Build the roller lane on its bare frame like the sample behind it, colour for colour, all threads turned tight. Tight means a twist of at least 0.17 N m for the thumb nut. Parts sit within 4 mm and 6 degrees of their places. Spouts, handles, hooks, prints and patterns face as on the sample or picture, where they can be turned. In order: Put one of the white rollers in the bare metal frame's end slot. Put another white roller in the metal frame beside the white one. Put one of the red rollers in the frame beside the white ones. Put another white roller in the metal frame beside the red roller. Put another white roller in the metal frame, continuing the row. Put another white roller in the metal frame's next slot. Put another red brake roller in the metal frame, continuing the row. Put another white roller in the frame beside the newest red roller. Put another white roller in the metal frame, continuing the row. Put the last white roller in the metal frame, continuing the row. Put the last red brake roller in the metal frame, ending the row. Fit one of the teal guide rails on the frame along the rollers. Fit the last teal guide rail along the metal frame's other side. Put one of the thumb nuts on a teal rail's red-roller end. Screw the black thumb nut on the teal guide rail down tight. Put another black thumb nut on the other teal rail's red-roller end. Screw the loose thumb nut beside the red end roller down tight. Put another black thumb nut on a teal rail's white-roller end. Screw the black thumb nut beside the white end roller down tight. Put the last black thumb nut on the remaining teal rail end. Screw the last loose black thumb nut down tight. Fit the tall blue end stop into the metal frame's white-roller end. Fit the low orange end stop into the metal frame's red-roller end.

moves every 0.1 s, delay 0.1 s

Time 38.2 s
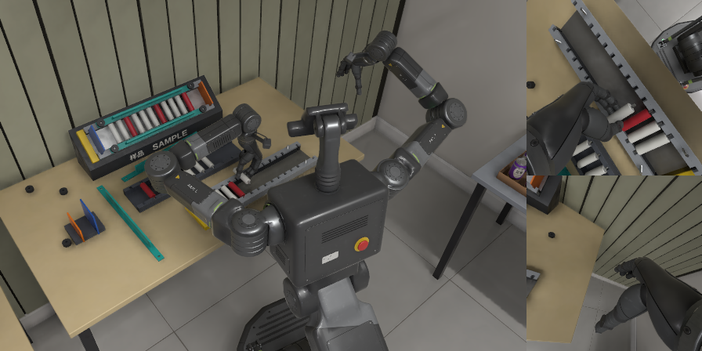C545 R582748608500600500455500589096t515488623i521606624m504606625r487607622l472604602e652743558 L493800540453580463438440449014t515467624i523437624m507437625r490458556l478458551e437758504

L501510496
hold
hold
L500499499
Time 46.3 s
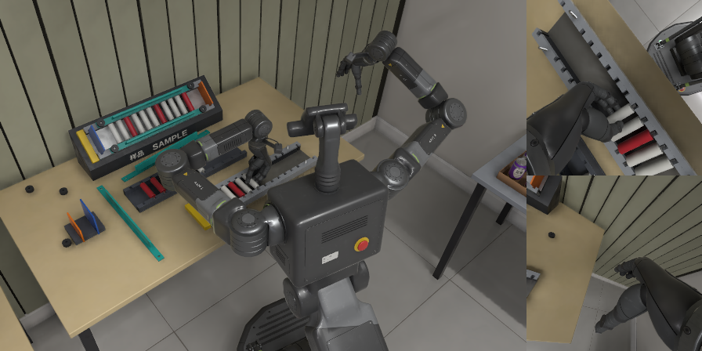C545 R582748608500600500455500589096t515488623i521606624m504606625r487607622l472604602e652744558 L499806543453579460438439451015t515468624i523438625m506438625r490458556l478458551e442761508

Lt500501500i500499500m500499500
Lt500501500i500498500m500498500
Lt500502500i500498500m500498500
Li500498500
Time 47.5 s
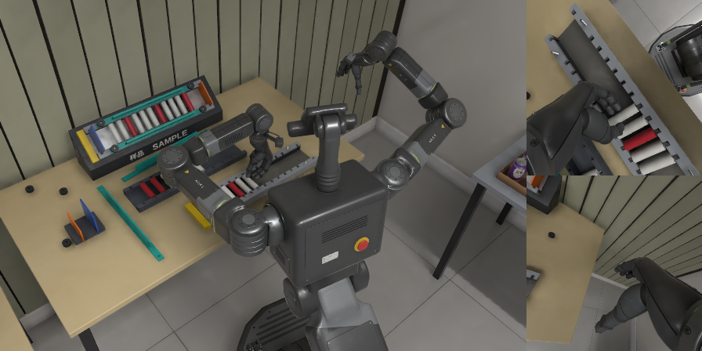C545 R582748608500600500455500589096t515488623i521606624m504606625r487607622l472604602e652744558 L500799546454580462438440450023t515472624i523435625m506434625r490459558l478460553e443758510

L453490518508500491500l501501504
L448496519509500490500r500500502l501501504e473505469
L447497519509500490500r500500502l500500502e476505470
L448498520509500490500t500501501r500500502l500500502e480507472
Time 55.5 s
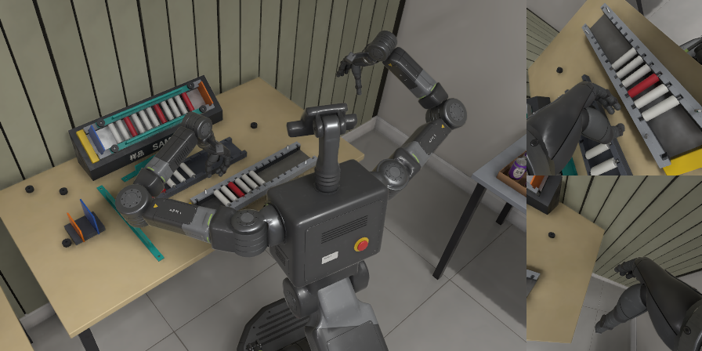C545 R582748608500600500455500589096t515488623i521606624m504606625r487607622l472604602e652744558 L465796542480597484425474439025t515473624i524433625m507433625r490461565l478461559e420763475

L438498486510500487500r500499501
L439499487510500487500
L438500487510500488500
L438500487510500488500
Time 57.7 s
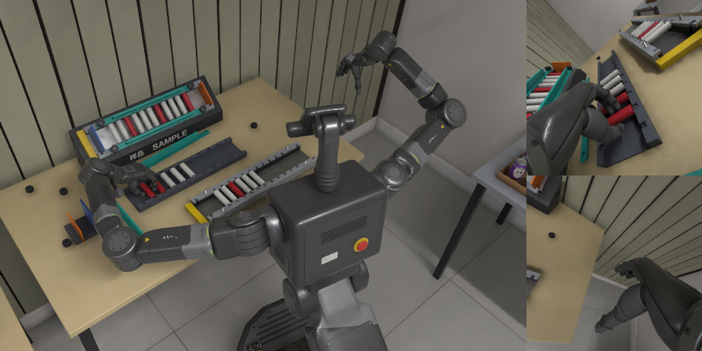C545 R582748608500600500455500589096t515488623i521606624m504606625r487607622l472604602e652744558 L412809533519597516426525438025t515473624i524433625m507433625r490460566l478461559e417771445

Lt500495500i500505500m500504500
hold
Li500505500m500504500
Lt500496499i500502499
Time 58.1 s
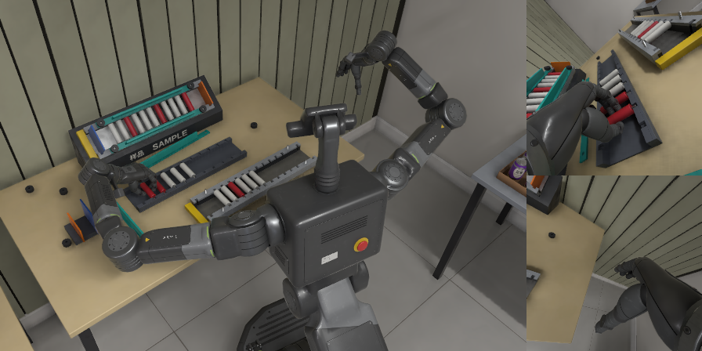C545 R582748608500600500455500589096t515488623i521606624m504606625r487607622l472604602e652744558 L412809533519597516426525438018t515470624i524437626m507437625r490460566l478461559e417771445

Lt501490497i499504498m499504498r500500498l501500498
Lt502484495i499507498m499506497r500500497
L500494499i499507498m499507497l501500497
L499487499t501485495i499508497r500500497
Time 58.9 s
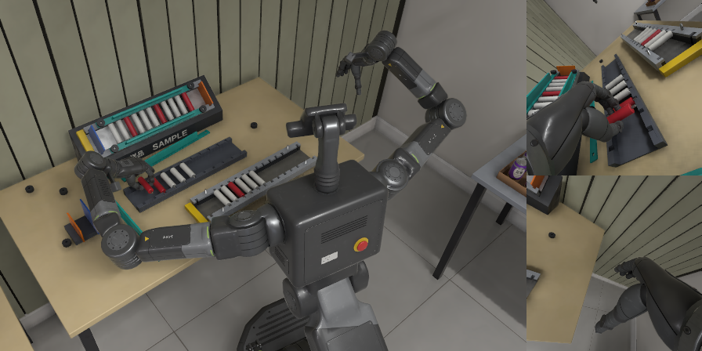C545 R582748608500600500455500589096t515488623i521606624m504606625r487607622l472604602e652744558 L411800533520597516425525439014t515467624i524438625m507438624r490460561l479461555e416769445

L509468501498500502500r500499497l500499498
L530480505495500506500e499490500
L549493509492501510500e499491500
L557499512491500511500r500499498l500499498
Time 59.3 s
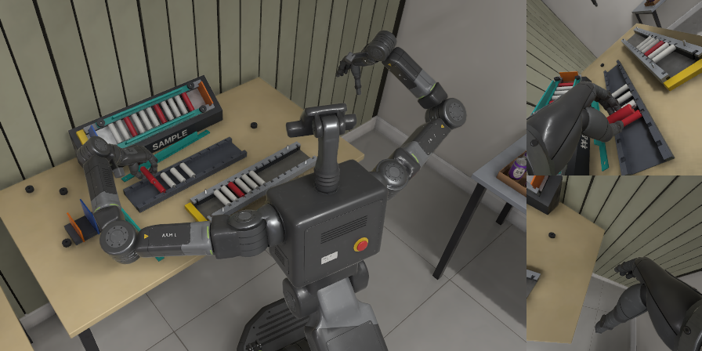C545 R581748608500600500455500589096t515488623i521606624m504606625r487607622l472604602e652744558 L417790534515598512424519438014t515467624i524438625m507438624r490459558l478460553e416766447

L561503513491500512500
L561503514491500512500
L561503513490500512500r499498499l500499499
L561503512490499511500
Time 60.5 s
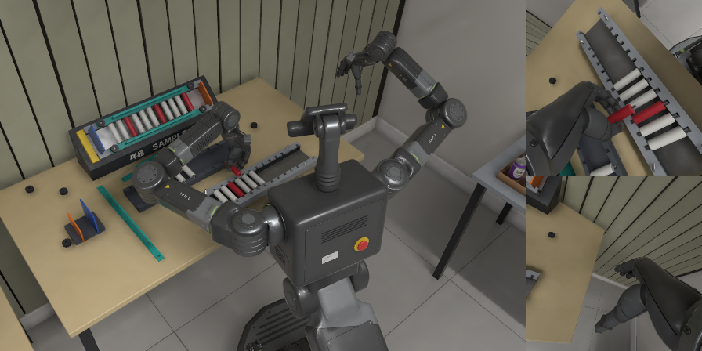C545 R582749608500600500455500589096t515488623i521606624m504606625r487607622l472604602e652743558 L486795548467590473430457442014t515467624i524438625m507438624r490457556l478458551e429758493

L557508511491500511500
L551512509492500510500
L538515507494500507500
L522517504497500504500
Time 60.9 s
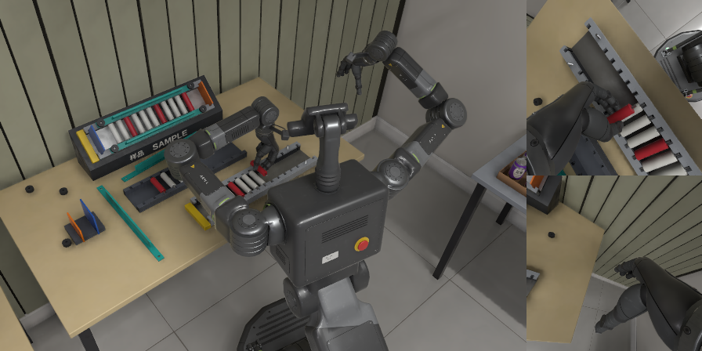C545 R582748608500600500455500589096t515488623i521606624m504606625r487607622l472604602e652744558 L509799553453580462439439449014t515467624i524438625m507438624r490457556l478458551e452755517

L508515501
L502508499500500500500
hold
hold
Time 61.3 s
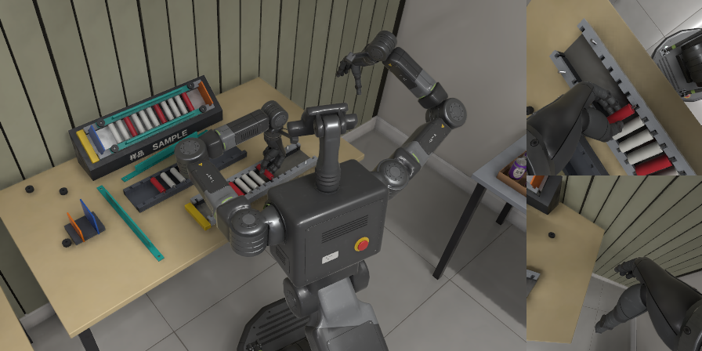C545 R582748608500600500455500589096t515488623i521606624m504606625r487607622l472604602e652743559 L511803553452578460440438450014t515467624i524438625m507438624r490457556l478458551e454757518

hold
L498502498
L496505497
L496507497
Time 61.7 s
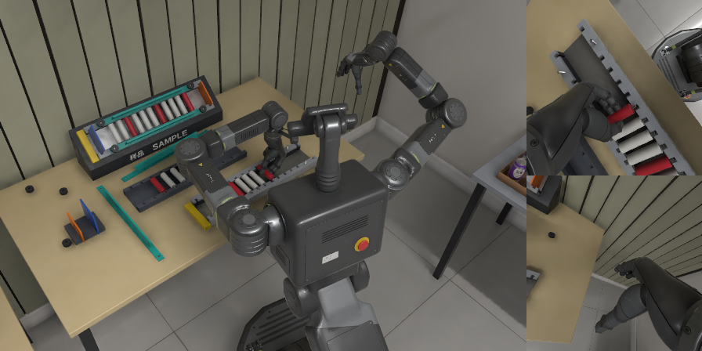C545 R582748608500600500455500589096t515488623i521606624m504606625r487607622l472604602e652744558 L511805553452578460440438450014t515467624i524438625m507438624r490457556l478458551e454758518

L498506497t501489496i499506498m499505498
L499504498t500496499i500502499m500502499
Lt500501500i500499500m500499500
Lt500501500i500499500m500499500
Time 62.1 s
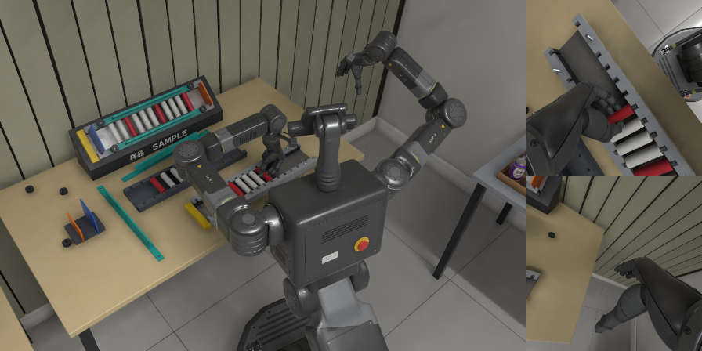C545 R582748608500600500455500589096t515488623i521606624m504606625r487607622l472604602e652744558 L510807553452579460440438450015t515468624i524438625m506437624r490457556l478458551e453759517

Lt500502500i500498500m500498500
Lt500502500i500498500m500497500
Lt500502500i500498500
Lt500503500
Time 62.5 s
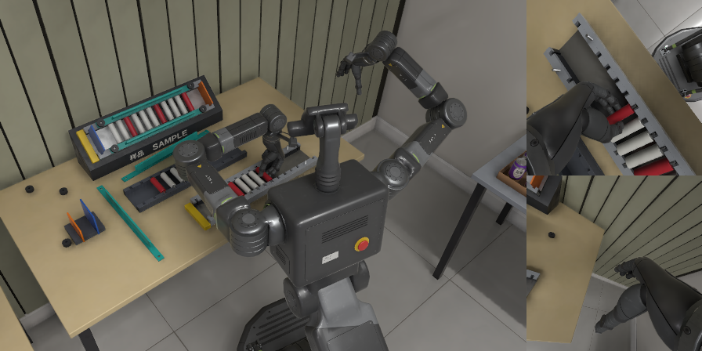C545 R582748608500600500455500589096t515488623i521606624m504606625r487607622l472604602e652743558 L510807553452578460440438450019t515469623i524435625m506436624r490457556l478458551e453759517

L500498499
L503494502m500497501
L505487504t500503501
L501478505501500499500t500501501m500499500r500502502l501501502e503485502
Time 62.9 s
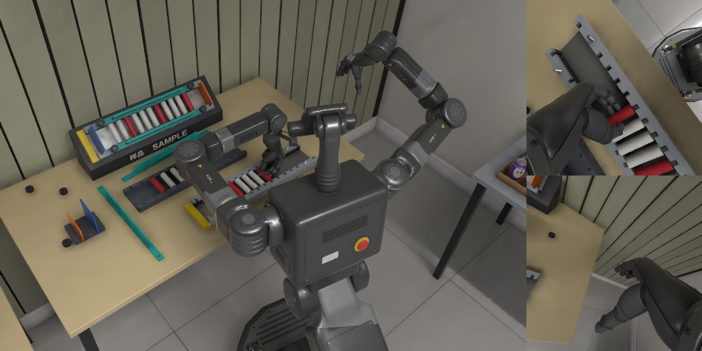C545 R582748608500600500455500589096t515488623i521606624m504606625r487607622l472604602e652744558 L511805553452578460440438450023t515472623i524434625m506433625r490457556l478458551e454759518

L490472505502500498500i500499500r500501504l500501503
L470477504504500495500r501503505l501502506
L453487503506500493500r500501506l500501503
L442494502507500491500t500501500m500500501
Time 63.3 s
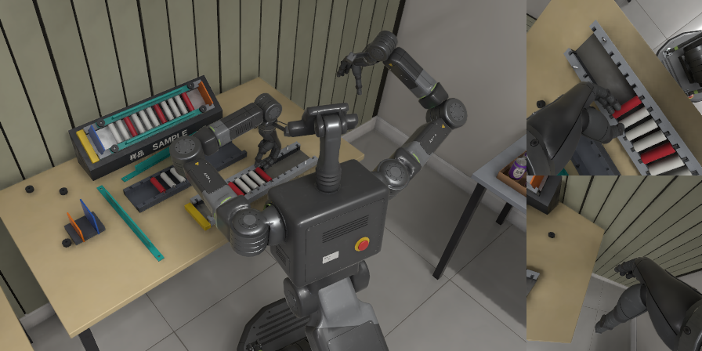C545 R582748608500600500455500589096t515488623i521606624m504606625r487607622l472604602e652743558 L505797556456582463437442448024t515472624i524434625m506433625r490460560l478460555e451754516

L441497502507500491500r500500504l500500502
L442498502507500492500r500500502
L443499503507501492500r500500502
L442499503507501492500l500500502e473507463
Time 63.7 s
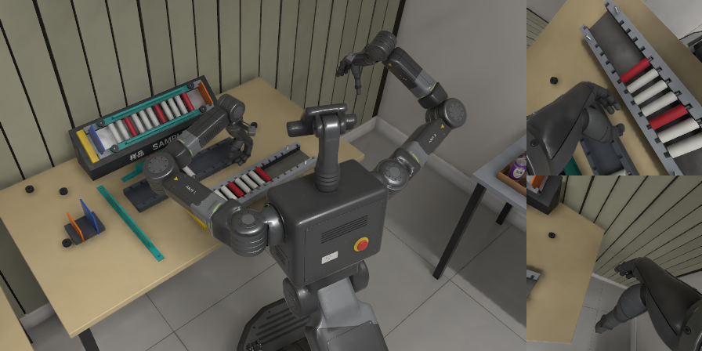C545 R582748608500600500455500589096t515488623i521606624m504606625r487607622l472604602e652744558 L482796557466590472431456443025t515473624i524434625m506433626r490460565l478460557e435758502

L442499503507500491500r500500501e477506465
L441499502507500491500l501500501e481506467
L442501502507500492500l501501501
L447505501506500493500
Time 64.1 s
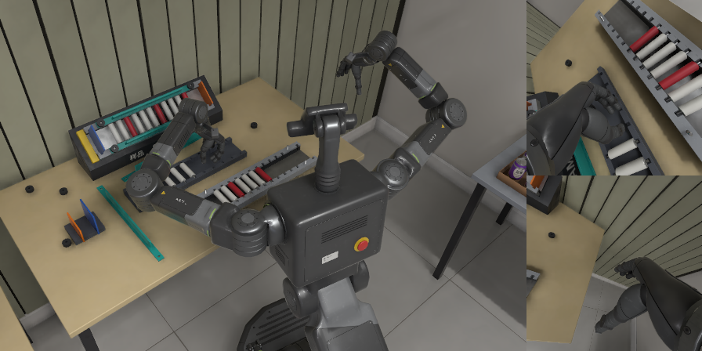C545 R582748608500600500455500589096t515488623i521606624m504606625r487607622l472604602e652743558 L457797559478596482426472440025t515473624i524434625m506433626r490460566l479460559e424761485

L456509500505500494500
L471513499504500496500
L484514498
L495510498
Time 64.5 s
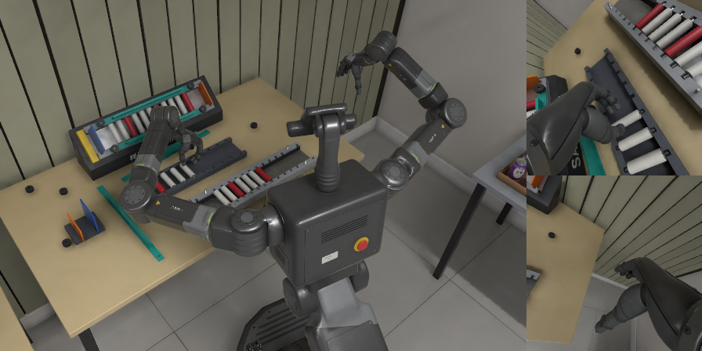C545 R582748608500600500455500589096t515488623i521606624m504606625r487607622l472604602e652743558 L445801560484598487424479438025t515473624i524434625m506433626r490460566l479461559e422764480

hold
hold
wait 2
L500505497
L500512496
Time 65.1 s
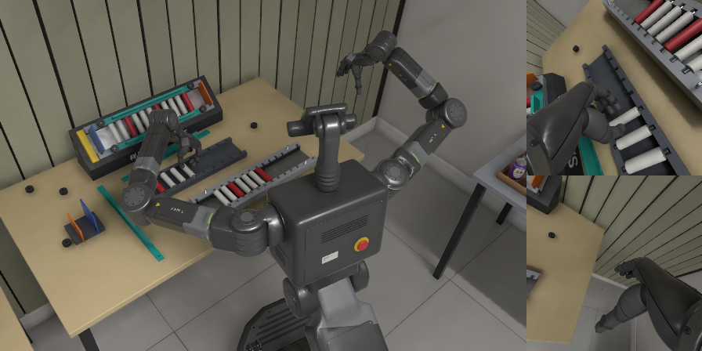C545 R582748608500600500455500589096t515488623i521606624m504606625r487607622l472604602e652743558 L444803560484598487424479438025t515473624i524434625m506433626r490460566l479461559e422765479

L499516496
L498514497
L498509498
hold
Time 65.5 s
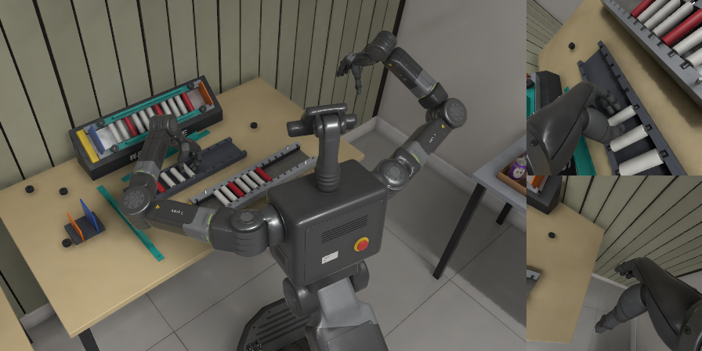C545 R582748608500600500455500589096t515488623i521606624m504606625r487607622l472604602e652743558 L443808559484598487424479438025t515473624i524434625m506433626r490460566l479461559e422768477

L500499499
Lt500497500i500502500m500503500
Lt500495500i500504500m500506500
Lt500495500i500504500m500505500
Lt500498499i499501500m500502499
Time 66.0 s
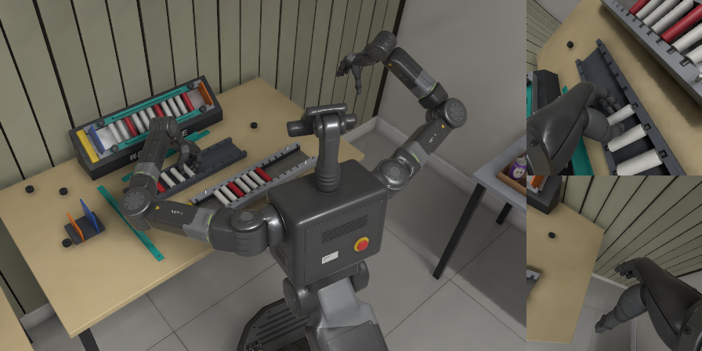C545 R582748608500600500455500589096t515488623i521606624m504606625r487607622l472604602e652743558 L443809559484598487424479438021t515471624i524435625m506436626r490460566l479461559e422768477

Lt501492498i499503499m500503498r500500499l500500499
Lt501486496i499506498m499506497r500500497l500500497
L500498499t501484495i499507498m499508497l501500497
L500492499i499507498r500500497
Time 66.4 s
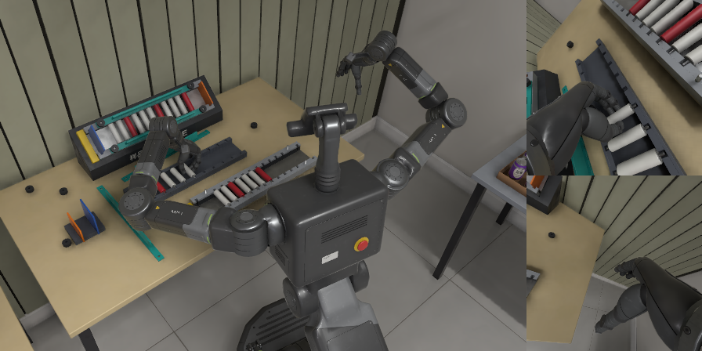C545 R582748608500600500455500589096t515488623i521606624m504606625r487607622l472604602e652743558 L443809559484598487424479438015t515468624i524437625m506438625r490460564l479461558e422768477

L501484500i499508498m500508497r500500497l501499498
L501474501l501499498
L501467501r500500497l500500498e500483507
L501464501r500500497l500500498
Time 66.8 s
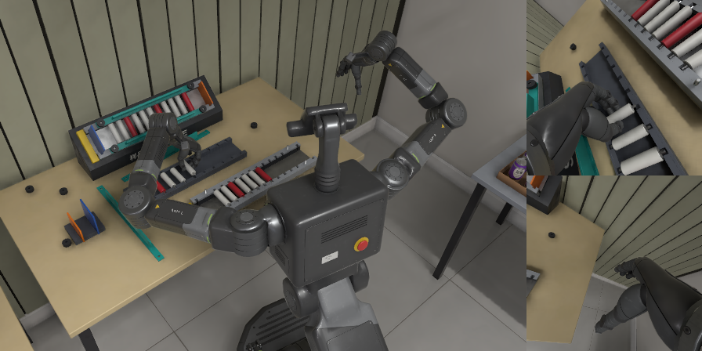C545 R582748608500600500455500589096t515488623i521606624m504606625r487607622l472604602e652743558 L444804559484598487424479438014t515467624i524438625m506438625r490460561l479460555e422766478

L503465500
L517474500498500502500r500499498l500499498
L533484499496500505500
L548496499494501507500
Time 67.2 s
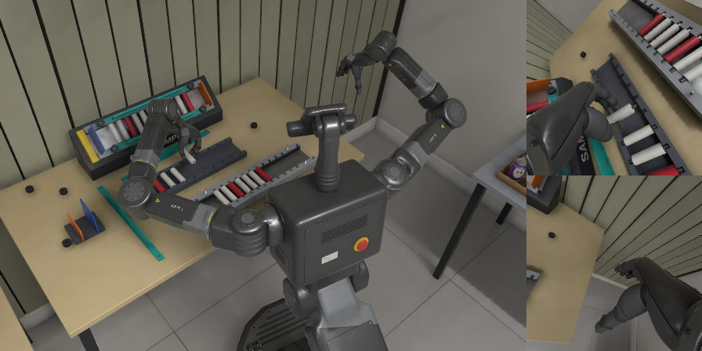C545 R582748608500600500455500589096t515488623i521606624m504606625r487607622l472604602e652744558 L446791559483598486425478438014t515467624i524438625m506438625r490460558l479460553e422760481

L554502498494500507500r500499499l500499499
L557505498494500508500e516493529
L557505498494500508500e519492531
L558506498494500508500r499499499e524492535
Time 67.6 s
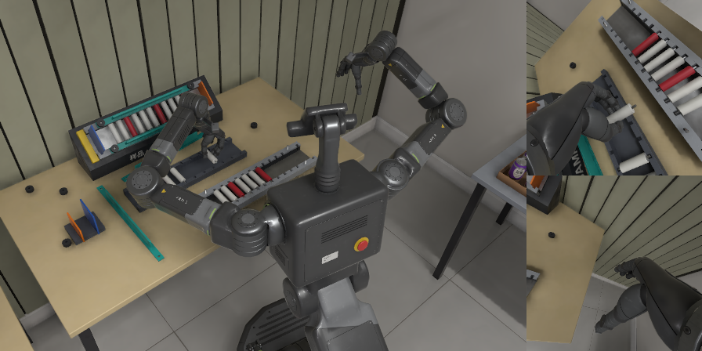C545 R582748608500600500455500589096t515488623i521606624m504606625r487607622l472604602e652744558 L465791559474594479427466441014t515467624i524438625m506438625r490459557l478459552e427758490

L558506498494500507500e528494536
L557506498494500507500e532494537
L557506497493500507500e537494538
L557507498494500508500
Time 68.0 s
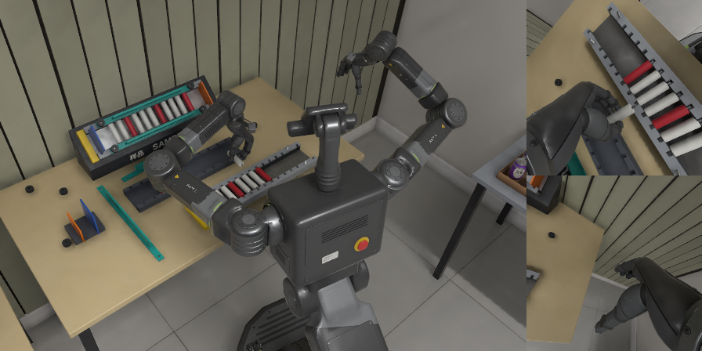C545 R582748608500600500455500589096t515488623i521606624m504606625r487607622l472604602e652743558 L491794558463588470432452445014t515467624i524438625m506438625r490458556l478458551e441754508

L555508498494500507500
L549511498495500506500
L541514497496500505500
L526517498498500504500
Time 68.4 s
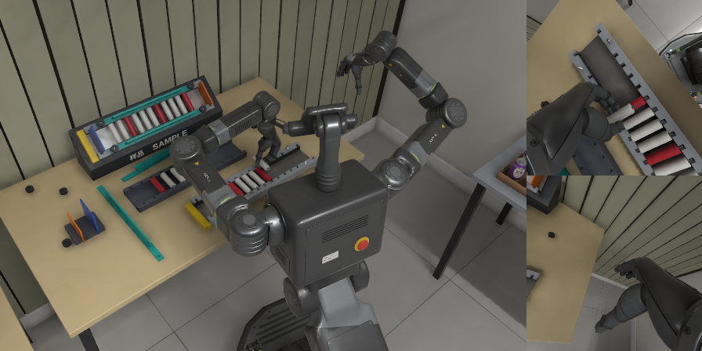C545 R582748608500600500455500589096t515488623i521606624m504606625r487607622l472604602e652743558 L509797558455581463437442449014t515467624i524438625m506438625r490458556l478458551e454754518

L512516498499500502500
L503510499
hold
L500499499
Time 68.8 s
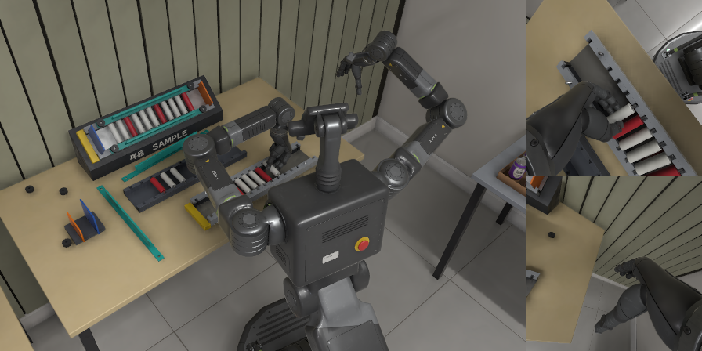C545 R582748608500600500455500589096t515488623i521606624m504606625r487607622l472604602e652743558 L516803557452579461439438450014t515467624i524438625m506438625r490458556l478458551e460756521

hold
hold
L498503498499499499500
L497506498
L497508498
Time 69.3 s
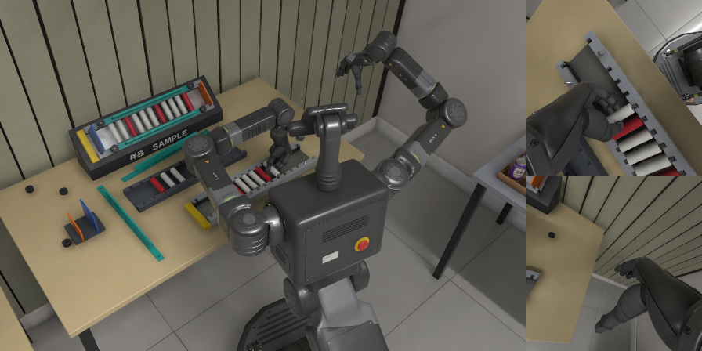C545 R582748608500600500455500589096t515488623i521606624m504606625r487607622l472604602e652743558 L516804557453579460439438450014t515467624i524438625m506438625r490458556l478458551e460757521

L499506499500499500500t501489497i499506498m500506498r500499499
L500504499t500496499i500502499m500502499r500499500
Lt500501500i500499500m500499500r500501500
Lt500501500i500498500r500501500
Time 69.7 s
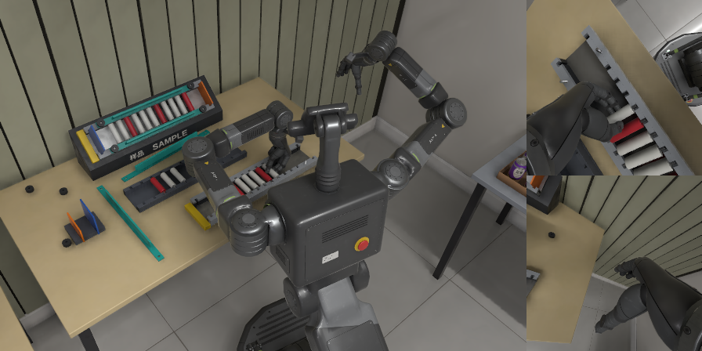C545 R582748608500600500455500589096t515488623i521606624m504606625r487607622l472604602e652743558 L516807557453579460439438450015t515468624i524438625m507438625r490457556l478458551e460759521

L499499498t500501500i500498500m500498500
Lt500502500i500497500m500497500
Li500498500m500497500
Lt500503500m500497500
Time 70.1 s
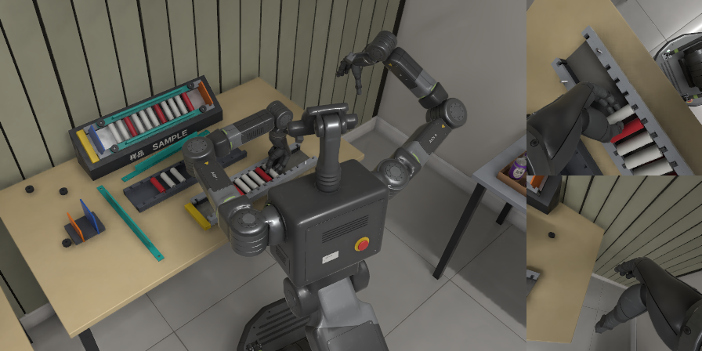C545 R582748608500600500455500589096t515488623i521606624m504606625r487607622l472604602e652743558 L516807557453579460439438450019t515469624i524435625m507436625r490458556l478458551e459759521

L500498499
L503494502t500503500m500497500
L505487504m500497501
L499477505501500499500r500501502l500501501e503486502
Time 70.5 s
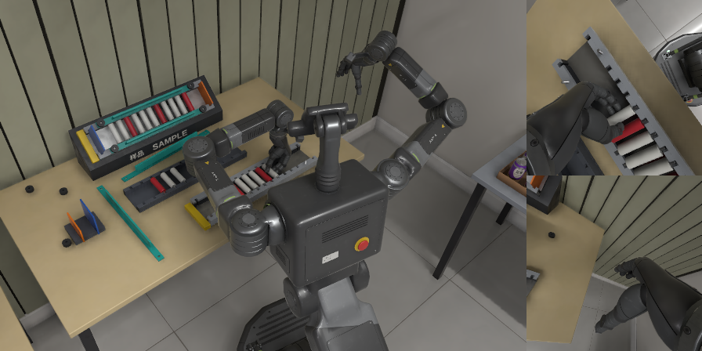C545 R582748608500600500455500589096t515488623i521606624m504606625r487607622l472604602e652743558 L517805558453579460439438450023t515472624i524434625m507433625r490458556l478458551e461758522

L488472503502500498500r500501504l500501504e492484496
L468478499504500496500t500501501i500499500m500501500l500501503e473490485
L452487495505501494500r500500506l501501505
L441494494506500493500l501501504
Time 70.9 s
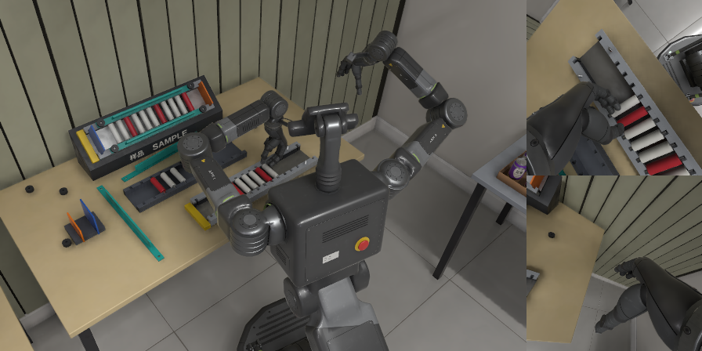C545 R582748608500600500455500589096t515488623i521606624m504606625r487607622l472604602e652743558 L507797559457583464436444448025t514473624i524433625m507433625r490460561l478460555e451754516

L441498494506500493500r500500504l501501504
L442499495506500493500
L442499495506500493500r500500502
L440498494506500493500l500500501e466506458
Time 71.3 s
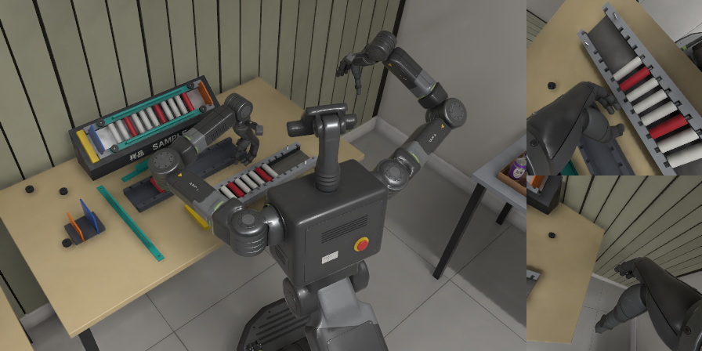C545 R582748608500600500455500589096t515488623i521606624m504606625r487607622l472604602e652743558 L484796557466589471431455443025t514473625i524433625m507434625r490460565l479461559e435758501

L440498494506500493500
L440498494506500493500
L442500494506500493500
L441500494506500493500
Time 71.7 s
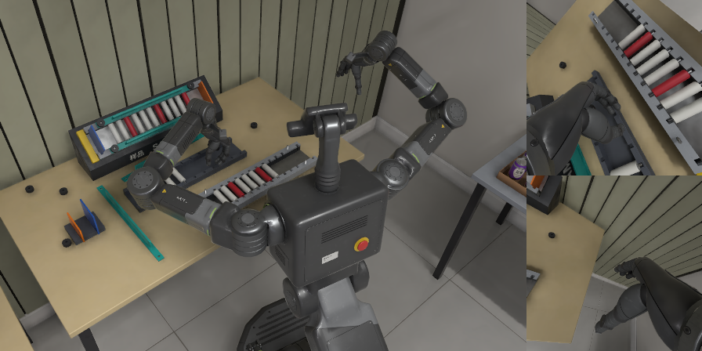C545 R582748608500600500455500589096t515488623i521606624m504606625r487607622l472604602e652743558 L464796556473594477428465440025t514473625i524433625m507434625r490459566l478461560e426760489

L442501494506501493500
L446504494505501494500
L454510494504500495500e493505479
L470513495503500497500
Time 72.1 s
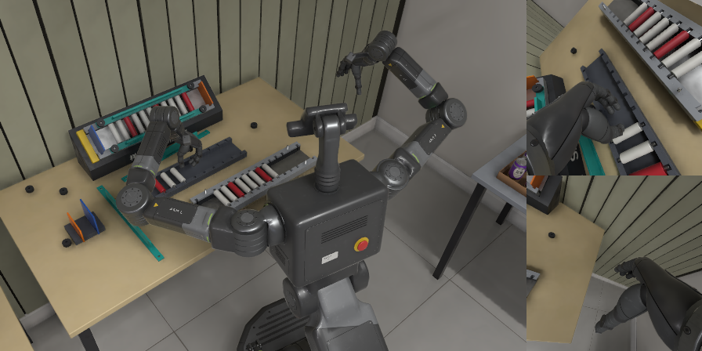C545 R582748608500600500455500589096t515488623i521606624m504606625r487607622l472604602e652743558 L440799554483597485424477439025t514473625i524433625m507434625r490459566l478461560e420763475

L484514496
L495510497
hold
hold
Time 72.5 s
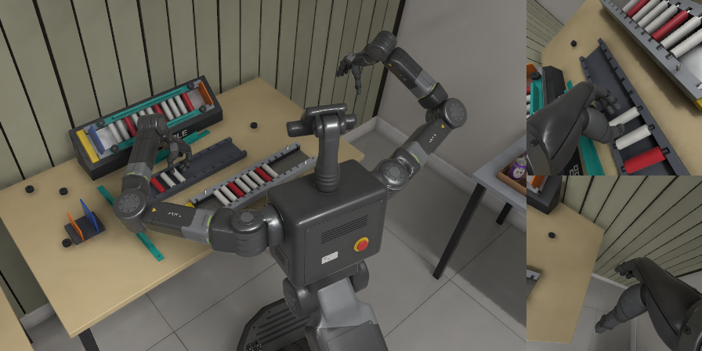C545 R582748608500600500455500589096t515488623i521606624m504606625r487607622l472604602e652743558 L436803553484598487424479438025t514473625i524433625m507434625r490459566l478461560e419765472

hold
hold
hold
L501498500
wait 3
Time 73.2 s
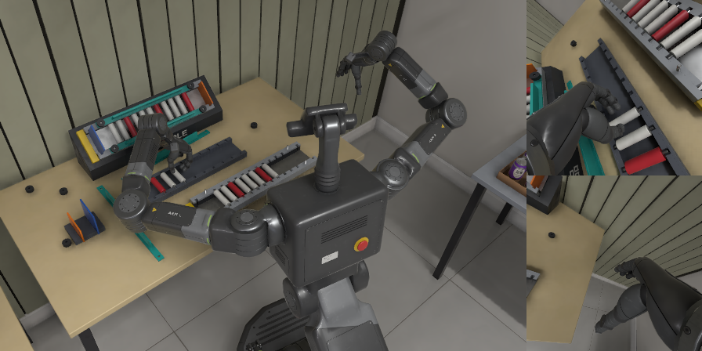C545 R582748608500600500455500589096t515488623i521606624m504606625r487607622l472604602e652743558 L436803553484598486424479438025t514473625i524433625m507434625r490459566l478461560e419765472

L500506498
L499512497500499500500
L498516496
L498514496
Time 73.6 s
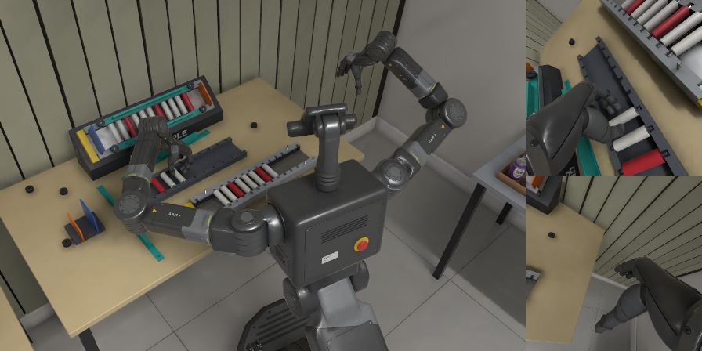C545 R582748608500600500455500589096t515488623i521606624m504606625r487607622l472604602e652743558 L436807553484598486425479438025t514473625i524433625m507434625r490459566l478461560e419766471

L499509497
L499503498
hold
Lt501496500i500502500m500503500
Lt501495500i500504500m500505500
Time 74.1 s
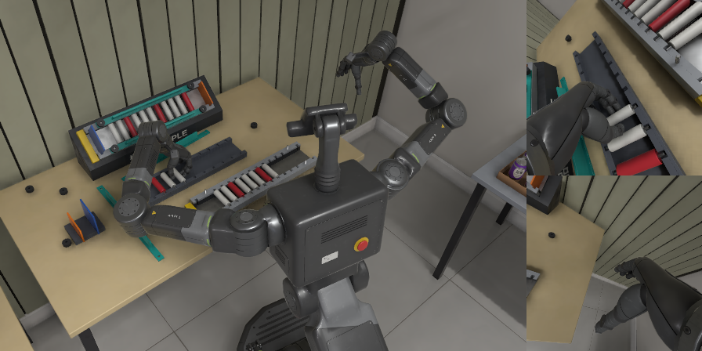C545 R582748608500600500455500589096t515488623i521606624m504606625r487607622l472604602e652743558 L436809552484598486425479438025t514473625i524433625m507434625r490459566l478461560e419767470

hold
Lt500499500i500502500m499500500
Lt500494498m500502499r500500499l501500499
Lt501487496i499504499m500506498r500500497l501500497
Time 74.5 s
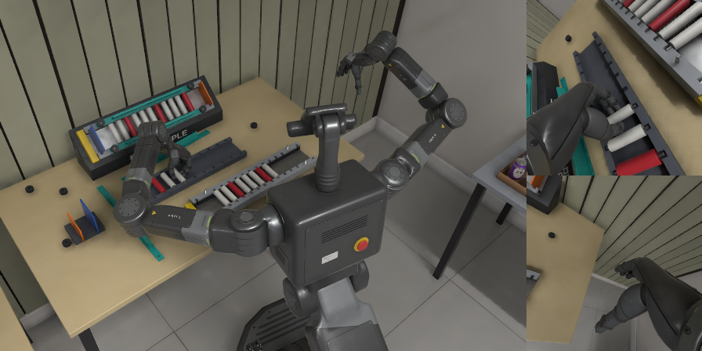C545 R582748608500600500455500589096t515488623i521606624m504606625r487607622l472604602e652743558 L436809552484598486425479438018t515470625i524437625m506437626r490459566l478461560e419767470

L500498499t502483495i499507498m500508497
L501492500t502485495r500500497l501500497
L501483500t501485495i499508497m499509496r500500497l501500497
L502473501
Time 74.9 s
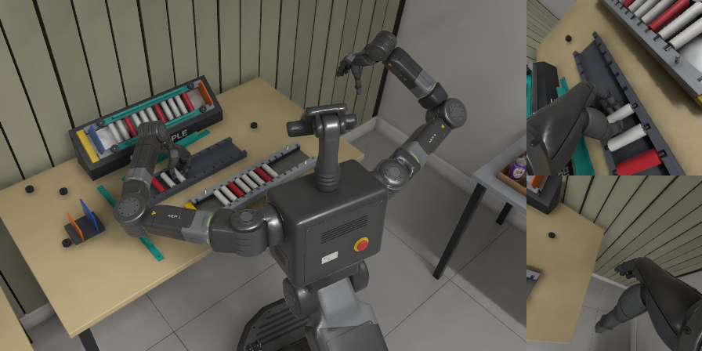C545 R582748608500600500455500589096t515488623i521606624m504606625r487607622l472604602e652743558 L436808552484598486425479438014t515467624i524437625m507437625r490460563l479461557e419767471

L501467501r500500497l500500498
L501464501i499507498l500500498
L504465501500501500500r500499497l500500498e501484507
L519474502499501501500e502485510
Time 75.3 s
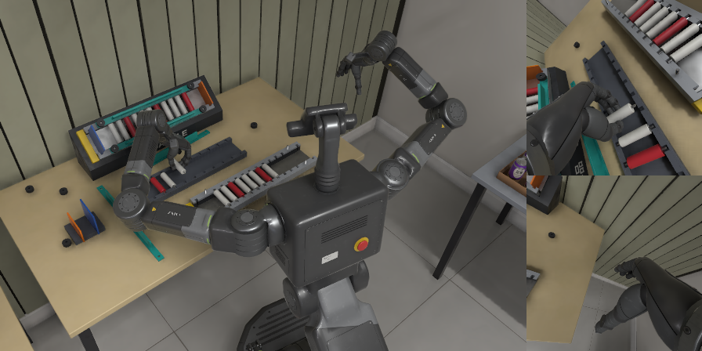C545 R582748608500600500455500589096t515488623i521606624m504606625r487607622l472604602e652743558 L436797553484598486425479438014t515467624i524438625m506438625r490460560l479461554e419763473

L536486504497500504500r500499498l500499499
L550496505495500506500
L556501506495500507500
L559504505495500507500r499499499l500499499
